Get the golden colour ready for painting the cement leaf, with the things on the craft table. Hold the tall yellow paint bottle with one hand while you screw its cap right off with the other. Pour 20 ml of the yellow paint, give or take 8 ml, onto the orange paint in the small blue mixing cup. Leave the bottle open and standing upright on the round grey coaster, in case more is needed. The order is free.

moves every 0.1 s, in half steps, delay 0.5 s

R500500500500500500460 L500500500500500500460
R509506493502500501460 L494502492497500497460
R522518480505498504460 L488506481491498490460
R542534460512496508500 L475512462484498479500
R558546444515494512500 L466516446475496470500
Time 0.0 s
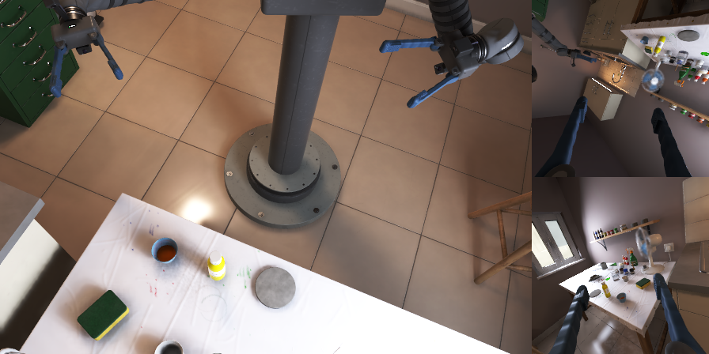C562 R413700407533507406406512468124e441726530 L579681408407507463538520410125e654736489

R570556434519494513464 L460520435470498464460
R576560429521494514500 L457522431469498463465
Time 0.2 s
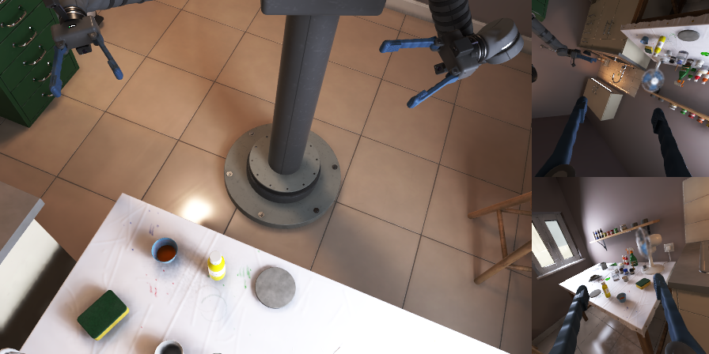C562 R414700407533507406406512468124e441726530 L578681408407507463538519409125e654736489

R576562429522494514500 L457522430469498461500
R576560429522492514500 L455522429469500461500e504464410
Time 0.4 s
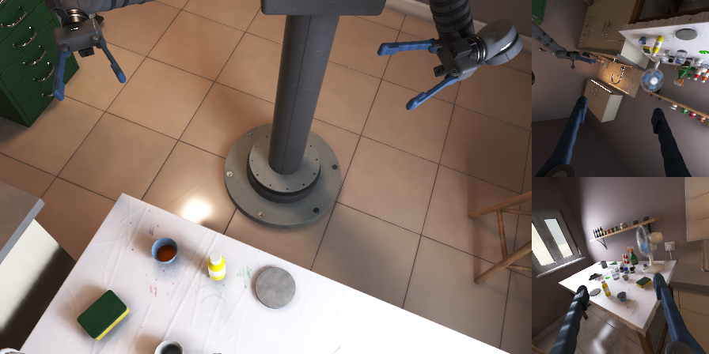C562 R417703404534510406406511468108e440726529 L576682405408510462539513409113e656735486

R576560429522492514500 L457522430470502460500e499460408
R577560428521494514500e456494433 L457522430472504460500
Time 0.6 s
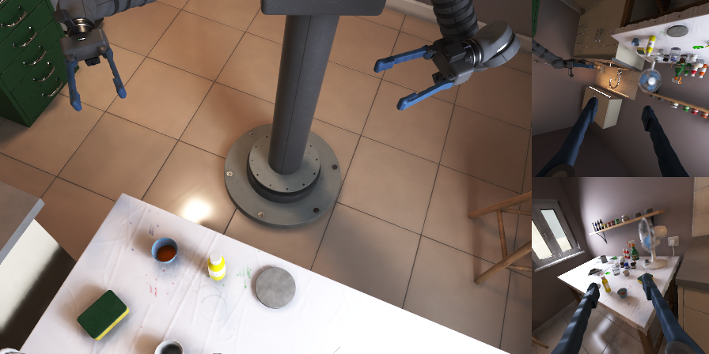C562 R423708398535517408406509466084e437725527 L573684399410516460540500409085e658732478

R576560429521494514500e460496422 L457520430472504458500
R576560429521494514500e463498413 L457520430472506458500
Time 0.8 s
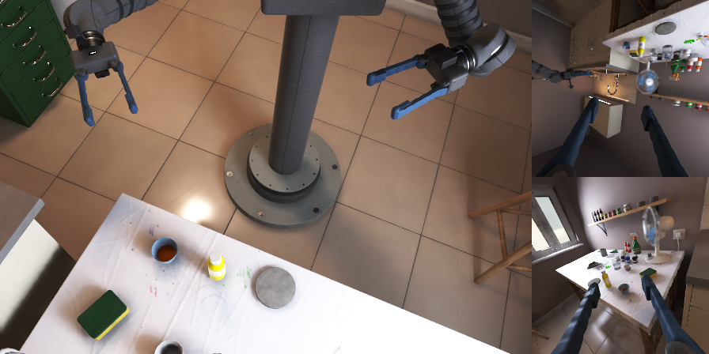C562 R430713391536524410407507465072e434724524 L569686393412523458540487409084e660729471

R574560429522494516500e464496404 L455522429472508458500
R576560429520494516500 L457522430474508459500
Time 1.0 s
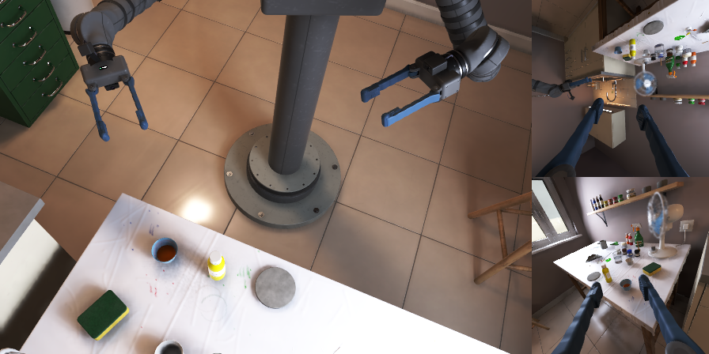C562 R437719385537532413407506463072e429722520 L564688387415529456537473411052e659726462

R574560429519494513500 L457522430474510459500
R573560426516494510500 L457520431475512457500
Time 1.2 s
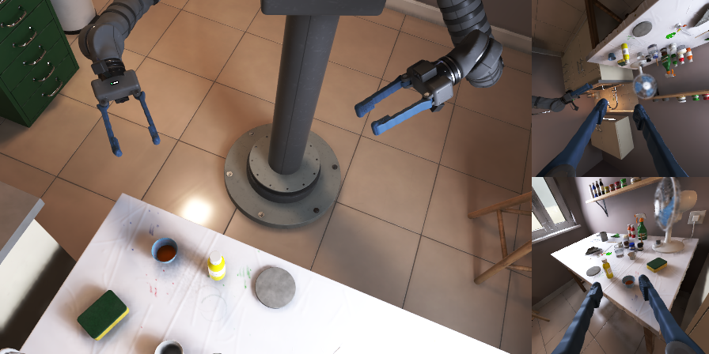C562 R444724378537539416408504461072e426722513 L561690380418536455531462413052e659722454

R571560426514496509500 L455520431477514458500
R570560423 L457520430477514458500
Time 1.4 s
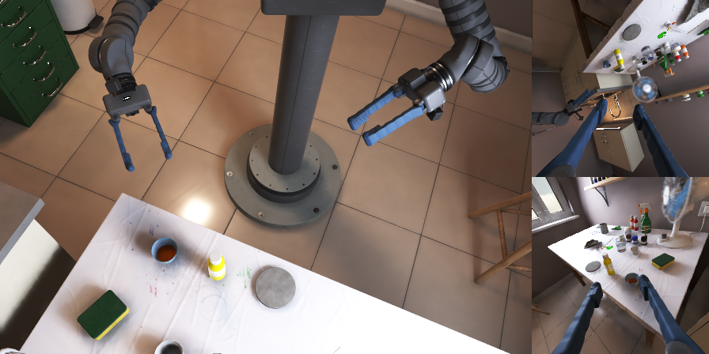C562 R451730372537546419409503460072e422722505 L556692374422542453523451416052e657717446

R568560422505498504500 L457520430479516458500
R569560420 L457520431481516459500
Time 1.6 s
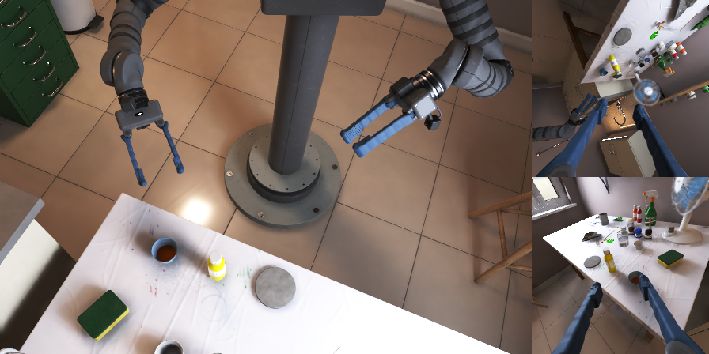C562 R457735365536552423409501458072e421722495 L553694368426548452514442420052e655712439

R560552428502500501500 L460518439484516462500e448446443
R551542442 L469514451485512469500
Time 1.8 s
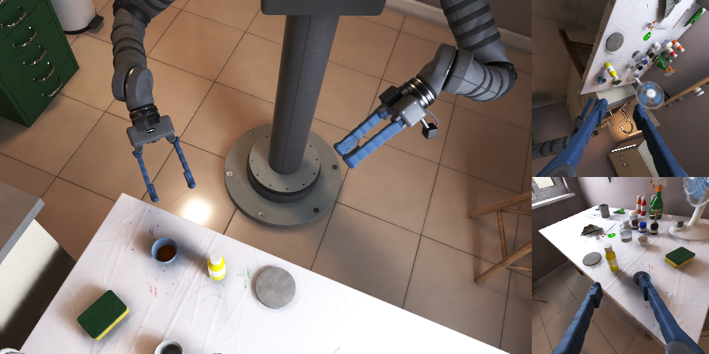C562 R464741358536556426410500456072e421723486 L548696361431554451503435424052e652707431

R532526463 L480510467490508480500
R517514481 L489504483495504490500
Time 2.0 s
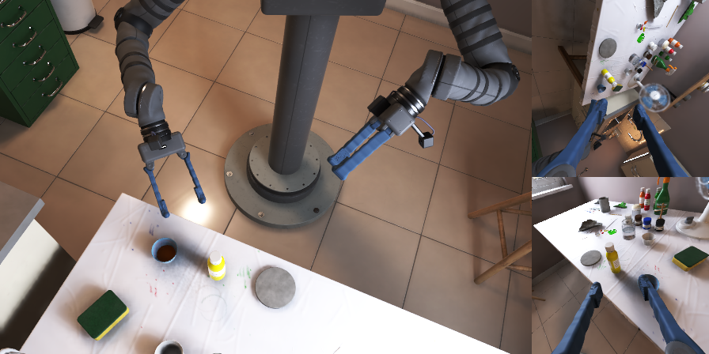C562 R470746351536558427410500456072e425726478 L545698355436559451490430429052e648701425

hold
hold
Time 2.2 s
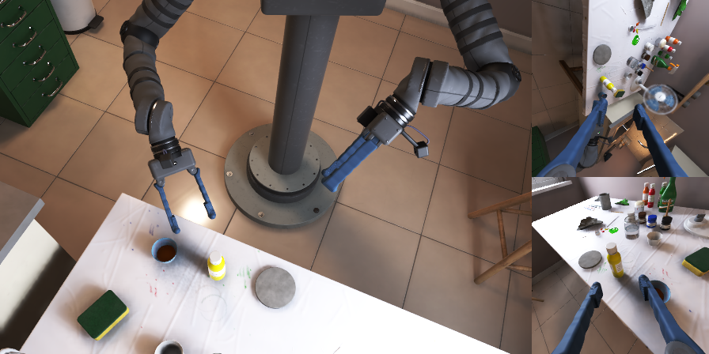C562 R476751344536559428410500456072e430729471 L541699349441564450478428434052e643696420

hold
R511514476496500499500
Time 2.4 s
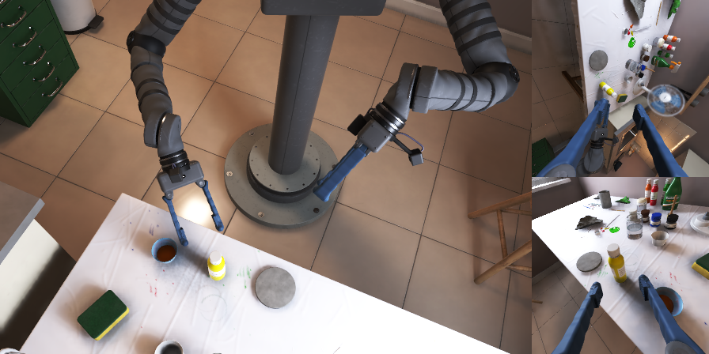C562 R479754340536559428410500456072e433731467 L538700346444566450470428437052e640693417

R522528455493500495500
R533538437491500495500e558524463
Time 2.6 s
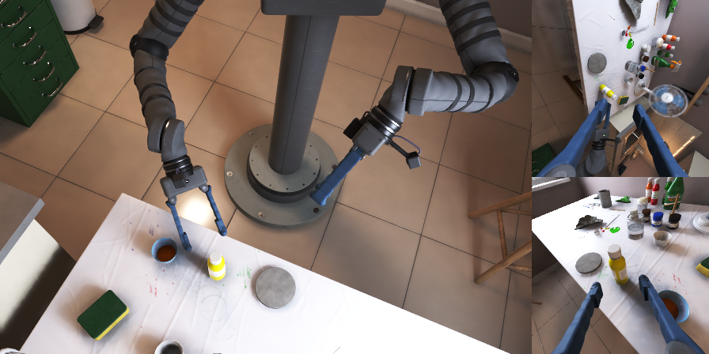C562 R480755339536559427410500456072e434731466 L538701345445567450469428438052e639692416

R532536435491500495500e560522462
R529534442491500497500e553518464
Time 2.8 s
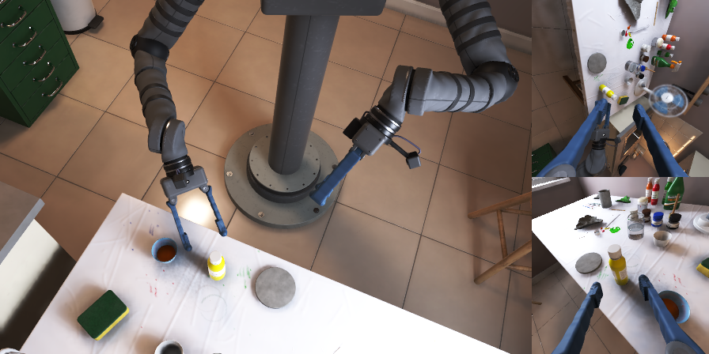C562 R480755339536559427410500456072e434731466 L538701345445567450469428438052e639692416

R524530451492500497500
R519522464492502497500
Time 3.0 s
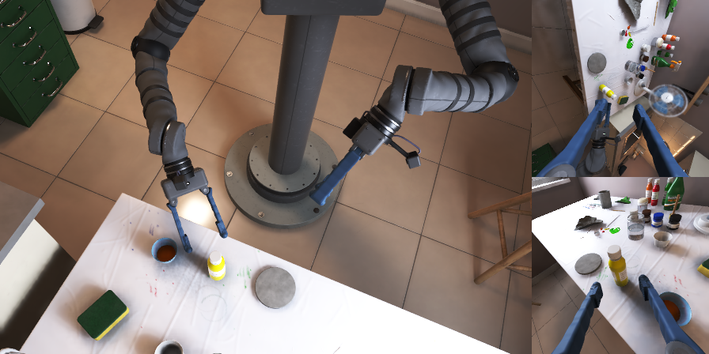C562 R482757336536557427410500456072e437733464 L538701345445567450469428438052e639692416

R514514473
R510510484
